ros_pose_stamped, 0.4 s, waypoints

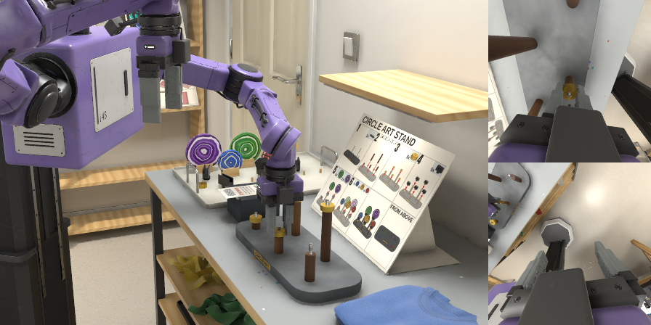R 335 -256 429, 0 0 -100, 0 -100 0, 94. L 478 72 85, 0 0 -100, -88 -48 0, 27. Base. Camera 707 -1243 665, -22 93 -30, 97 23 0
right_pose: {position: {x: 0.3354, y: -0.2560, z: 0.4291}, orientation: {x: -1.000, y: 0.000, z: 0.000, w: 0.001}}
right_gripper: {position: 0.0940}
left_pose: {position: {x: 0.4776, y: 0.0721, z: 0.0850}, orientation: {x: -0.860, y: 0.511, z: 0.001, w: 0.000}}
left_gripper: {position: 0.0272}
base: {forward: 0.0000, left: 0.0000, turn_left: 0.000}

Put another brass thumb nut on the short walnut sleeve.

right_pose: {position: {x: 0.3356, y: -0.2550, z: 0.4294}, orientation: {x: -1.000, y: 0.000, z: 0.000, w: 0.000}}
left_pose: {position: {x: 0.4774, y: 0.0739, z: 0.0828}, orientation: {x: -0.485, y: 0.874, z: 0.001, w: 0.001}}
left_gripper: {position: 0.0193}
base: {forward: 0.0000, left: 0.0000, turn_left: 0.001}
